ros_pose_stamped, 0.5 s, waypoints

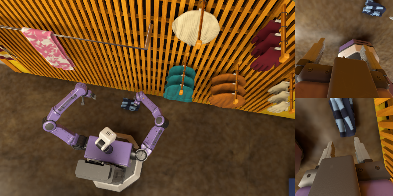R 560 -91 254, 3 24 -97, 98 -19 -2, 53. L 425 250 607, 9 0 -100, -1 -100 0, 94. Camera -97 -344 2361, 32 7 -94, 18 -98 -1
right_pose: {position: {x: 0.5596, y: -0.0907, z: 0.2535}, orientation: {x: -0.765, y: -0.632, z: -0.088, w: 0.085}}
right_gripper: {position: 0.0528}
left_pose: {position: {x: 0.4247, y: 0.2503, z: 0.6066}, orientation: {x: 0.999, y: -0.003, z: 0.044, w: 0.001}}
left_gripper: {position: 0.0940}

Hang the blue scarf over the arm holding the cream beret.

right_pose: {position: {x: 0.5707, y: -0.0900, z: 0.1668}, orientation: {x: -0.698, y: -0.699, z: -0.111, w: 0.108}}
left_pose: {position: {x: 0.4246, y: 0.2504, z: 0.6064}, orientation: {x: 0.999, y: -0.003, z: 0.043, w: 0.001}}
